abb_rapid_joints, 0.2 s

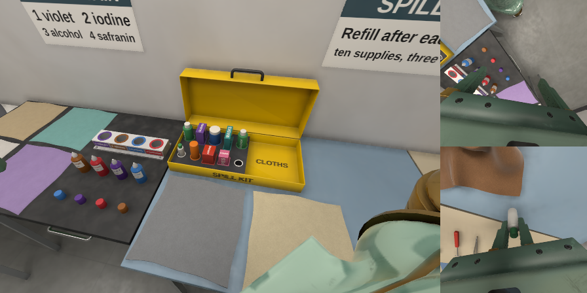R joints 77 137 -119 99 -106 48 -132, -31 -687 67, -2 -19 -98, 99 -13 0, 21. L joints 108 43 -87 95 145 -126 98, 484 225 319, 0 0 -100, 0 100 0, 110. Torso joints 380. Base. Head -31 46. Camera 120 -42 568, 59 -36 -72, -52 -85 0
T_ROB_R: MoveAbsJ [76.9,137.4,-119.5,98.8,-105.9,47.5,-131.7], vmax, fine, tool0;
T_ROB_R: g_MoveTo 20.6;
T_ROB_L: MoveAbsJ [108.1,43.2,-86.9,95.2,145.2,-126.0,97.8], vmax, fine, tool0;
T_ROB_L: g_MoveTo 110.0;
Set_torso [380.0];
Set_base [0.0,0.0,0.0];
Set_head [-31.5,45.8];

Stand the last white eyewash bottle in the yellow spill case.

T_ROB_R: MoveAbsJ [74.4,139.1,-114.3,101.4,-105.5,51.5,-132.8], vmax, fine, tool0;
T_ROB_R: g_MoveTo 14.9;
T_ROB_L: MoveAbsJ [107.9,43.2,-86.9,95.2,144.9,-125.9,97.7], vmax, fine, tool0;
Set_torso [381.3];
